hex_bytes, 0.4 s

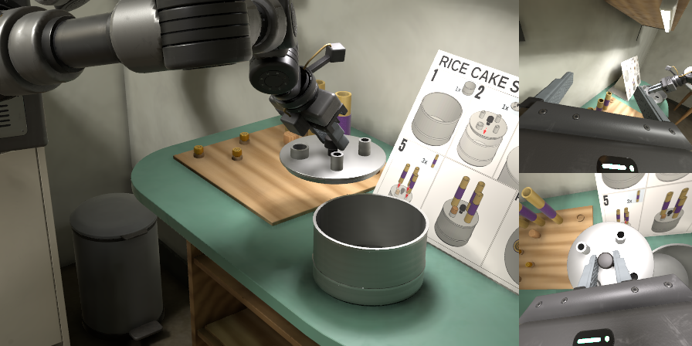R 112 566 1281, 46 78 43, 68 0 -73, 27. L -71 373 1720, 92 7 -38, -38 3 -92, 110. Camera 734, 0 44 90, 100 1 0

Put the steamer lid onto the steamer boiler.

6C9AF3708A437FF549FFF800800801800800800000
